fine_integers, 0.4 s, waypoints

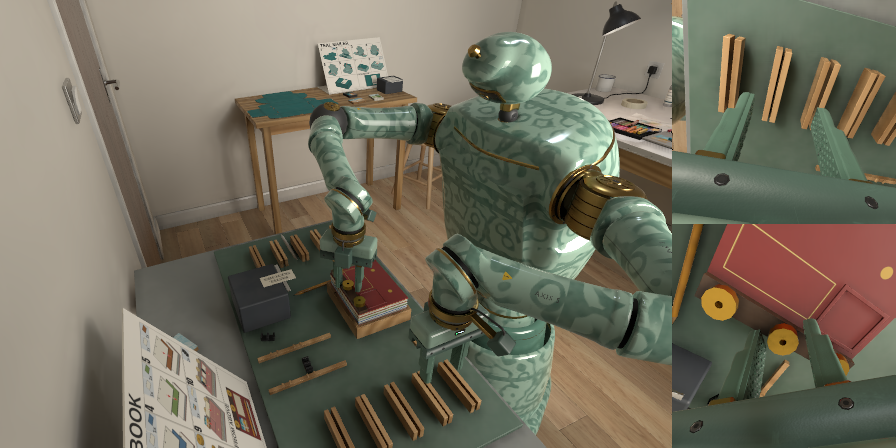R 501 0 96, 0 0 -100, -72 69 0, 34. L 472 288 131, 0 0 -100, 100 0 0, 50. Base. Camera 799 627 699, -33 -77 -54, -91 41 -2
50111,-23,9601,-12319,28894,-71,3379,47177,28850,13050,22193,22220,-45,5031,0,0,0

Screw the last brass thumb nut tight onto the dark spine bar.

50225,-91,9587,-24284,19935,-54,3379,47181,28855,13025,22196,22222,-48,5031,0,0,0
